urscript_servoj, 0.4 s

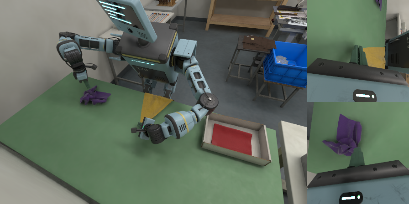R joints 151 57 -104 117 109 -93 -76, 442 -268 163, 0 -1 -100, 71 71 -1, 0. L joints 104 41 -79 83 131 -79 -40, 504 122 31, -40 -71 -58, -82 -1 58, 2. Torso joints 338. Base. Camera 899 427 751, -60 -31 -73, -41 91 -5
servoj([2.6437, 0.9903, -1.8091, 2.0497, 1.9035, -1.6286, -1.3251]) # right
rq_move(255) # right
servoj([1.8202, 0.7130, -1.3824, 1.4440, 2.2901, -1.3868, -0.7053]) # left
rq_move(251) # left
set_torso([0.338])
set_base([0.000, 0.000, 0.0000])

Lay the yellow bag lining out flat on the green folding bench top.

servoj([2.6481, 0.9949, -1.8072, 2.0595, 1.9052, -1.6299, -1.3193]) # right
rq_move(252) # right
servoj([1.8204, 0.7201, -1.3817, 1.4583, 2.2894, -1.3811, -0.6998]) # left
rq_move(255) # left
set_base([0.040, 0.000, -0.0003])
